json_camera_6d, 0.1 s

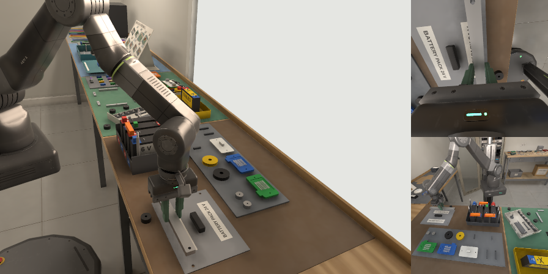R -85 198 745, -8 87 48, -90 15 -42, 23. Base. Camera 1433, 8 -87 -48
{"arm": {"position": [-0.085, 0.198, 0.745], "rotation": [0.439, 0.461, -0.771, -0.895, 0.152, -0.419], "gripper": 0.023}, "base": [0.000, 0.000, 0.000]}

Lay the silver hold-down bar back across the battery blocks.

{"arm": {"position": [-0.085, 0.190, 0.741], "rotation": [0.439, 0.460, -0.772, -0.895, 0.151, -0.419], "gripper": 0.000}, "base": [0.000, 0.000, 0.000]}
